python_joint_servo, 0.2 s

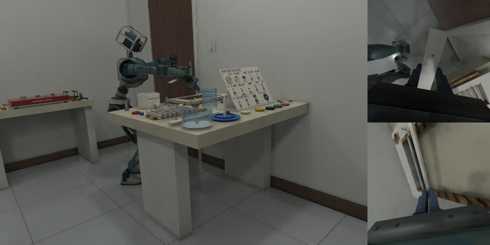R joints 85 33 -95 91 -119 43 -56, 612 -57 821, 58 39 -71, -56 -44 -70, 5. L joints 103 52 -89 115 102 -96 -34, 400 201 912, 0 0 -100, 99 -14 0, 35. Torso joints 261. Base. Camera 447 -2347 1055, 1 97 -22, 100 -2 -6
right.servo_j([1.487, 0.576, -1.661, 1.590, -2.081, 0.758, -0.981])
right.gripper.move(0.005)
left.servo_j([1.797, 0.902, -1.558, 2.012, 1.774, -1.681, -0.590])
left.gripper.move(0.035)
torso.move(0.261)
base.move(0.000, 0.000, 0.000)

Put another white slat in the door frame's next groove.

right.servo_j([1.453, 0.545, -1.667, 1.546, -2.121, 0.725, -0.971])
right.gripper.move(0.000)
left.servo_j([1.796, 0.903, -1.557, 2.012, 1.775, -1.681, -0.591])
left.gripper.move(0.000)
